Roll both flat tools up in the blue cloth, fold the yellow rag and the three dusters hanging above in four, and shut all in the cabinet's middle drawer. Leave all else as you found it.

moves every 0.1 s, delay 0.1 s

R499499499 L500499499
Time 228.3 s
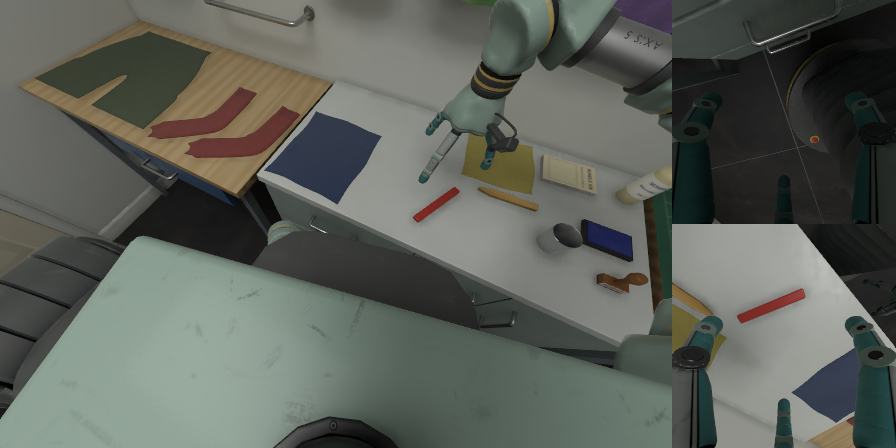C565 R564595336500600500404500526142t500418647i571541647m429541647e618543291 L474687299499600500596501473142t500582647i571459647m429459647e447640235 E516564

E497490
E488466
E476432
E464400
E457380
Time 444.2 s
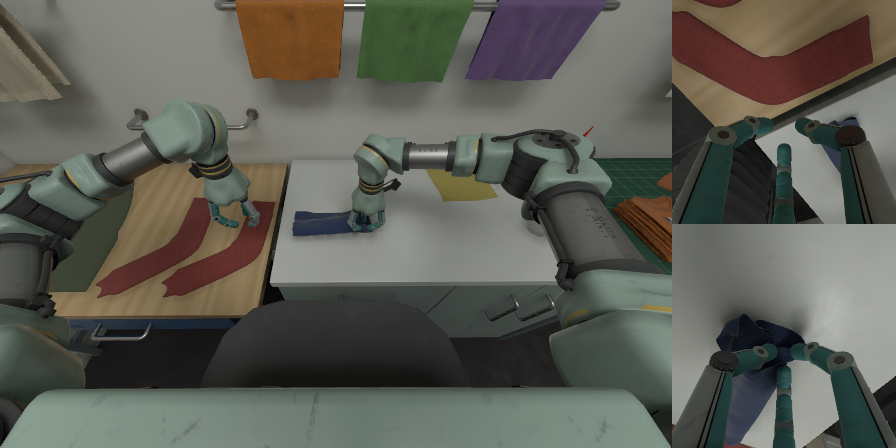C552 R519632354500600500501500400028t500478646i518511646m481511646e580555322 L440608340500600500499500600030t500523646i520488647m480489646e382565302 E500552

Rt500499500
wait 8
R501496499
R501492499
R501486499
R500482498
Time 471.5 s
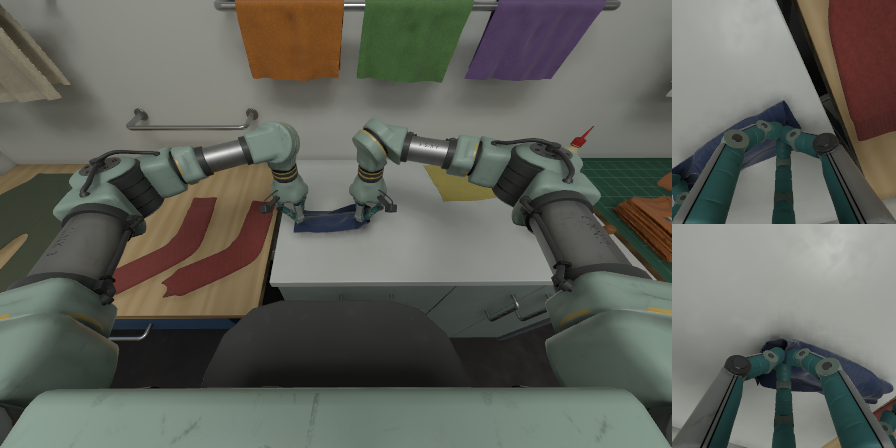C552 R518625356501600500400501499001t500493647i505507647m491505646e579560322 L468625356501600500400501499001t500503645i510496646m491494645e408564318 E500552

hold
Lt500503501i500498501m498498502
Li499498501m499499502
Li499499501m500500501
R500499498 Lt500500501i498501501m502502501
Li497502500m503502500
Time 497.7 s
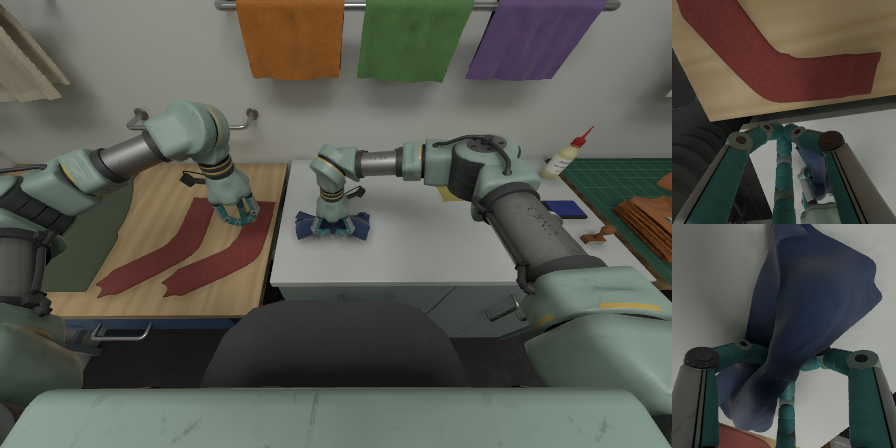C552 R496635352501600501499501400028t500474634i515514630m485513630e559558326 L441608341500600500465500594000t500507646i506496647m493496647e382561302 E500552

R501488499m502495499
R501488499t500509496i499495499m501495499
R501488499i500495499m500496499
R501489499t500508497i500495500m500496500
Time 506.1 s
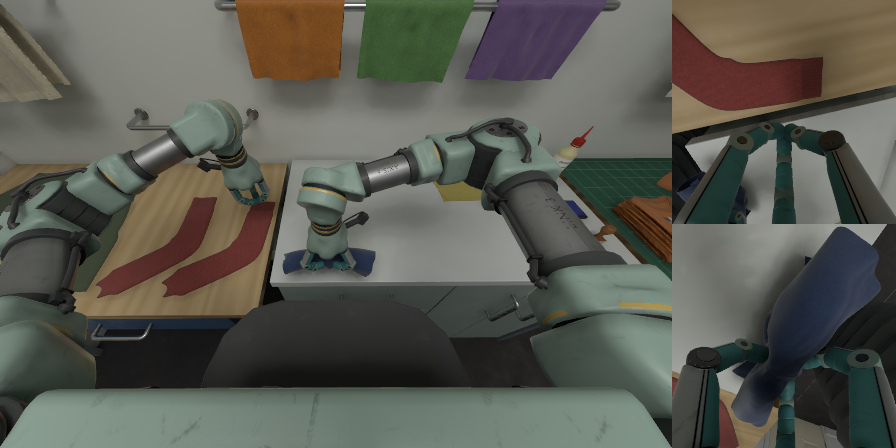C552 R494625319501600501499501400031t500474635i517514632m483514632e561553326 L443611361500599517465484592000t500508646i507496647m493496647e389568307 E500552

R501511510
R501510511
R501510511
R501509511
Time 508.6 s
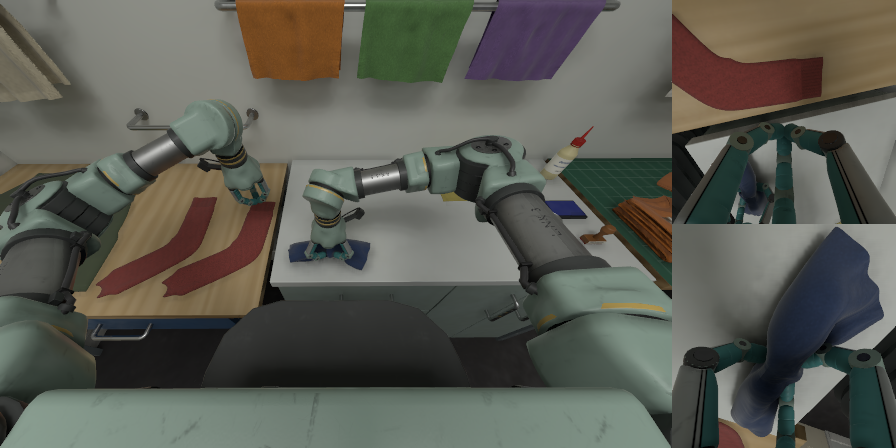C552 R494636332501600501499501400037t500472633i522514632m479514632e561560326 L443611361500599517465484592000t500508646i506497647m493496647e389568307 E500552

Ri504501500
R500499498t500499500m498500500
hold
Ri499500500
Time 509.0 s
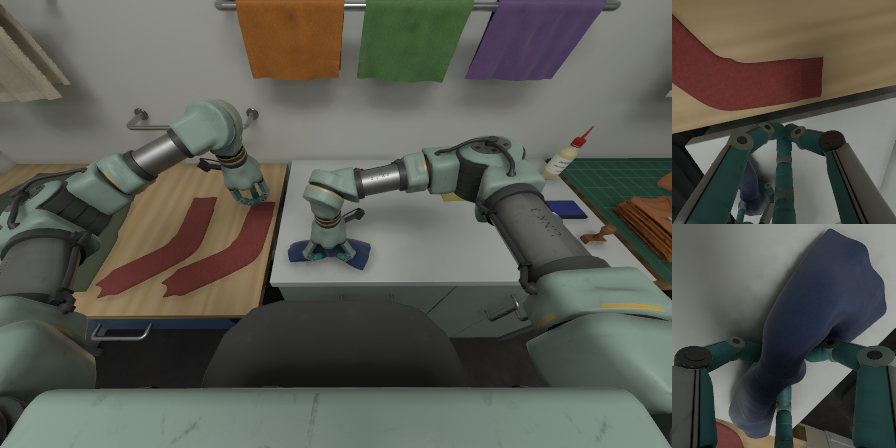C552 R494636332501600501499501400047t500468633i527515632m473515633e561560326 L443611360500599517465484592000t500508646i506497647m493496647e389568307 E500552

R501500498t500503499i496498499m504498498
Rt500504498i494497497m506497497
Ri495497498
Rt500504499i496498499m504498499
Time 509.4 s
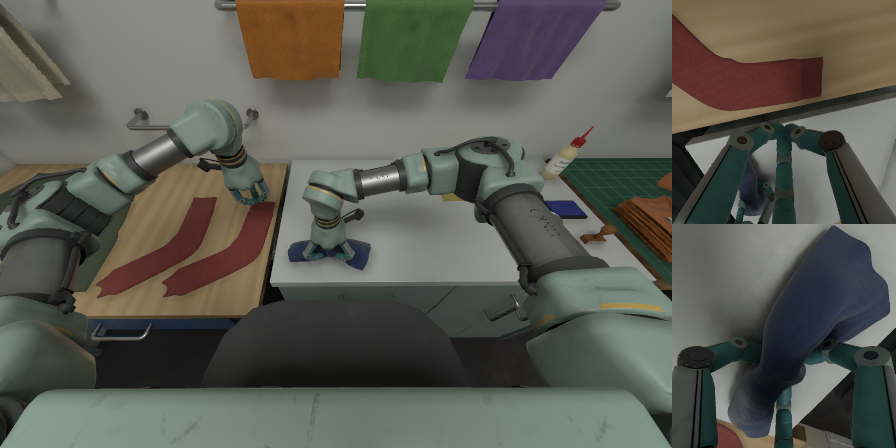C552 R493637332501600501499501400038t500471631i522513630m477513630e561560326 L443611361500599517465484592000t500508646i506497647m493496647e389568307 E500552

Rt500502500i498499501m501499501
Ri500499501m500500501
hold
Rm500500501
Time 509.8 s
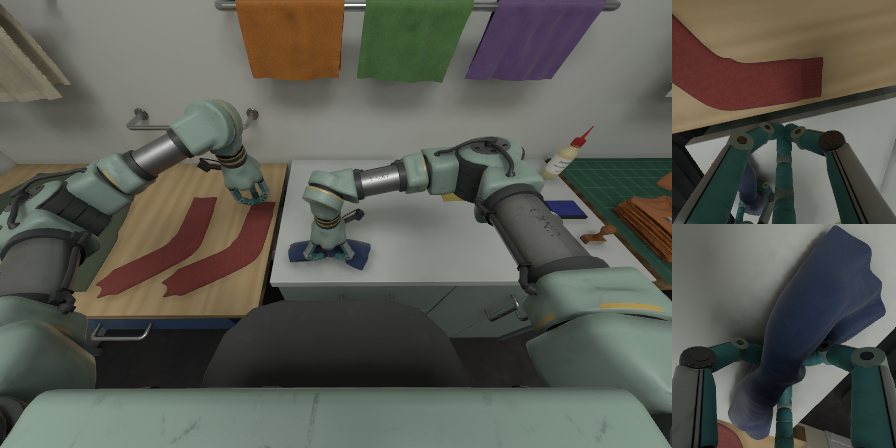C552 R493636332501600501499501400037t500472632i521513631m478513631e561560326 L443611361500599517465484592000t500508646i506497647m493496647e389568307 E500552

Rt500501501i500500501m499500501
R501498498t500497505i505502505m495502505
R501496498t500486512i512507510m488506510
R501495497t500480512i521511513m480511513
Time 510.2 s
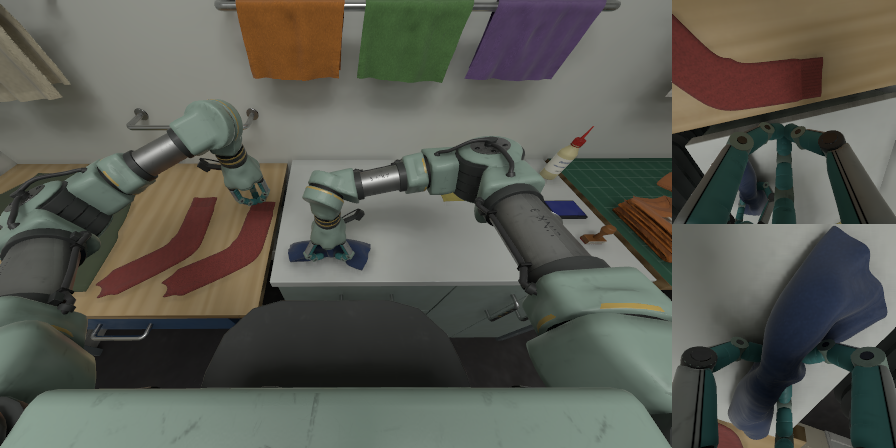C552 R494636332501600501499501400043t500470636i524514635m475515635e561560326 L443611361500599517465484592000t500508646i506497647m493496647e389568307 E500552

R501494496t500482508i516509509m485509509
R501495495t500485503i514508505m483509506
R501497495t500493502i511506503m485508504
R501497496t500499500i508505502m487508503
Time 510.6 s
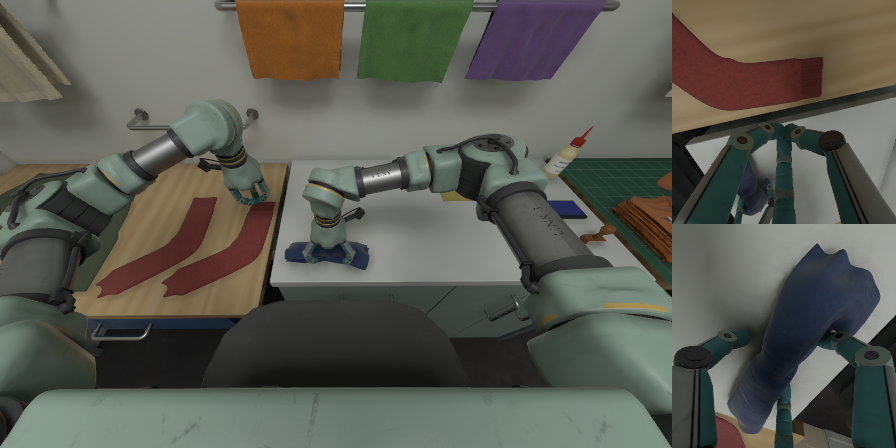C552 R493634331500600501499501400085t500447647i543525646m459524646e561559326 L443611361500599517465484592000t500508646i506497647m493496647e389568307 E500552

R501497497m491506501
R501498497i502501500
Ri498499499m497501500
Ri497498499m500499500
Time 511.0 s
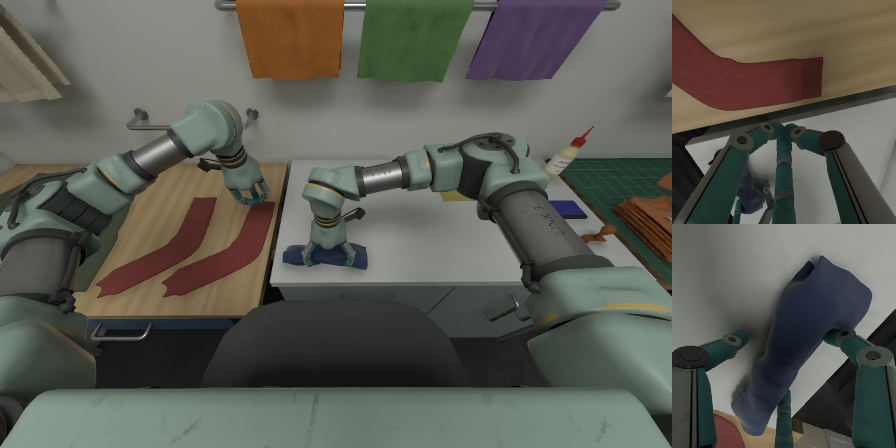C552 R493634330501600501499501400096t500448647i548528648m448530648e561558326 L443611361500599517465484592000t500508646i506497647m493496647e389568307 E500552

Ri497498499m505497499
Rm507496499
hold
hold
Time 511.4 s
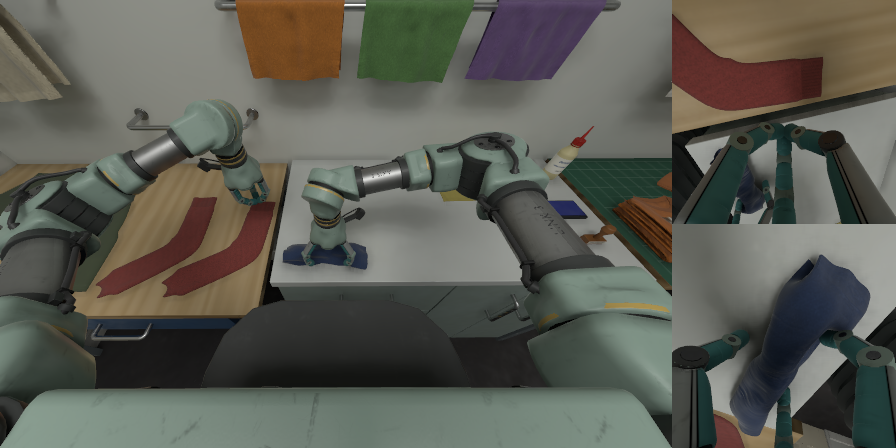C552 R493634330501600501499501400090t500448647i545527647m453527647e561558326 L443611361500599517465484592000t500508646i506497647m493496647e389568307 E500552

hold
R501494496
R501489494 Li495502497
R501481494
R501474495
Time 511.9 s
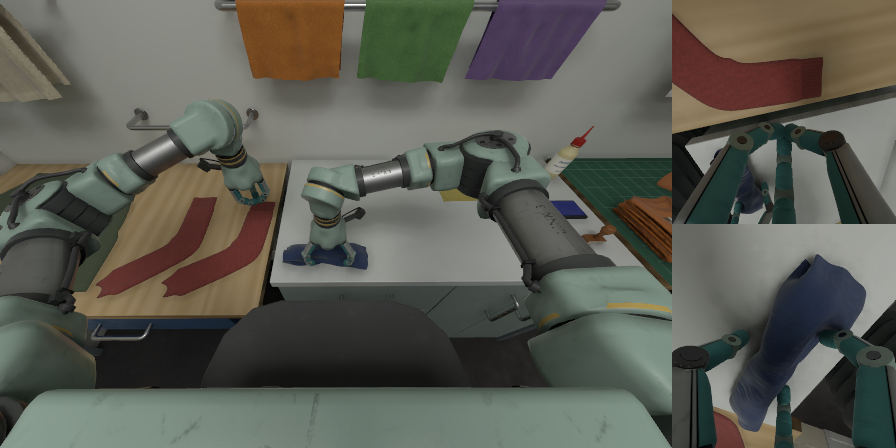C552 R494632329501600501499501400089t500448647i545526647m454526647e561557326 L443611361500599517465484592000t500508646i506496647m493496647e389568307 E500552

R502469497
R503467499
R504467500
R505467501500501500500
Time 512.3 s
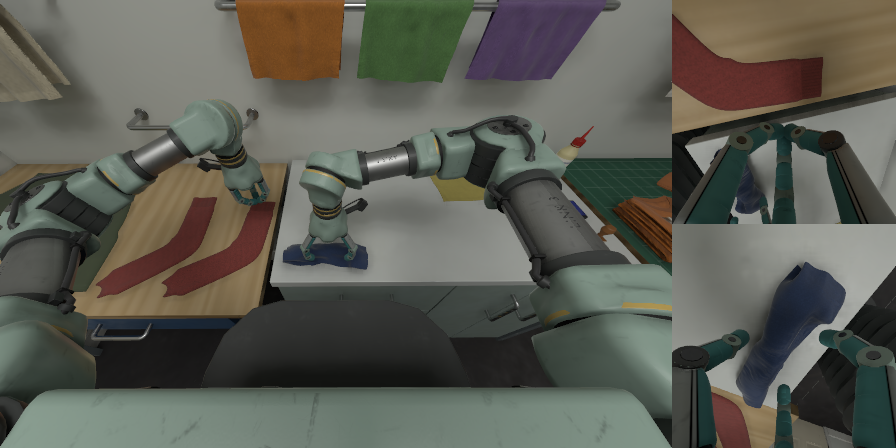C552 R494623329501600501499501400089t500448647i545526647m454526647e562551326 L443611361500599517465484592000t500508646i506496647m493496647e389568307 E500552

R506468503500503500500
R508469505500505500500
R509470508500506500500
R510470510499506500500
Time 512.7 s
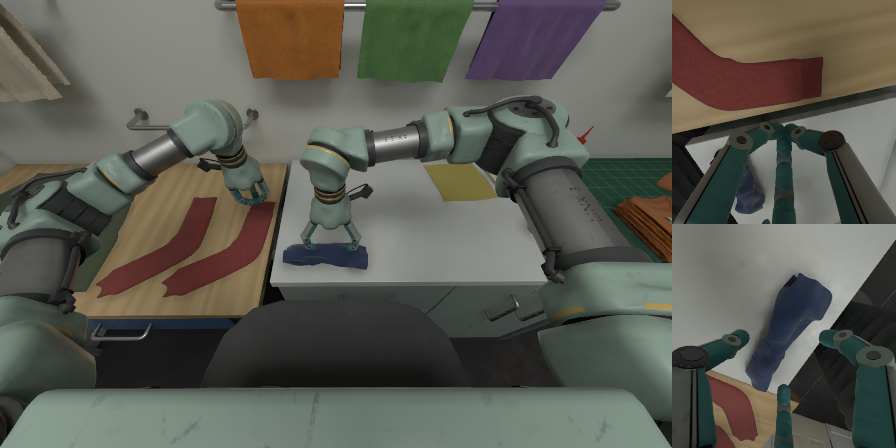C552 R496612330501600501495501400089t500448647i545526647m455526647e565543326 L443611361500599517465484592000t500508646i506496647m493496647e389568307 E500552

R511471512499505500500
R512473512499505500500
R511478511500504501500
R509483508500504500500 Li495503497
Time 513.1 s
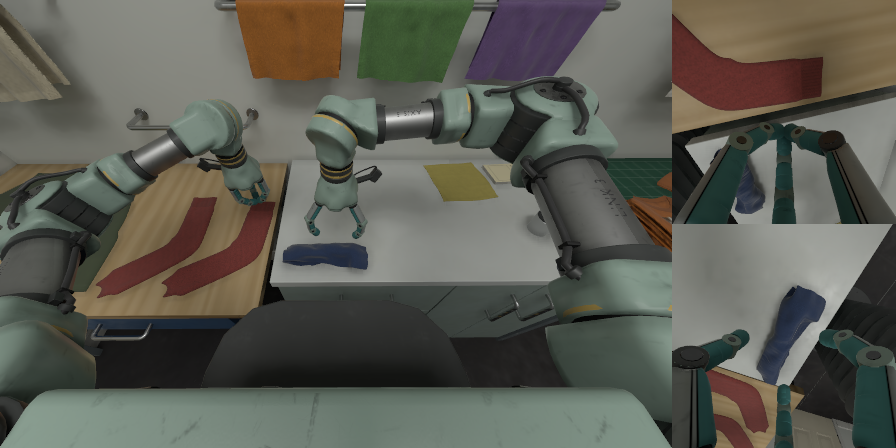C552 R499603335501600500489500401089t500448647i545526647m455526647e568537324 L443611361500599517465484592000t500508646i506496647m493496647e389568307 E500552

R506490504500502500500
hold
R502498500
hold
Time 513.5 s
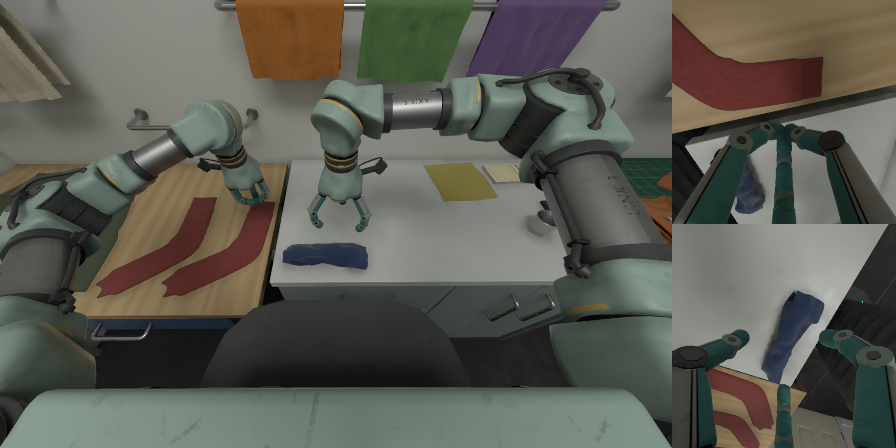C552 R500601336501600500487500401089t500448647i545526647m455526647e569536324 L443611361500599517465484592000t500508646i506496647m493496647e389568307 E500552

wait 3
Rt500496501i504502501m497502501
Rt500487502i512507502m488507502
Rt500478501i520511501m480512501
Rt500476499i521512499m479512499
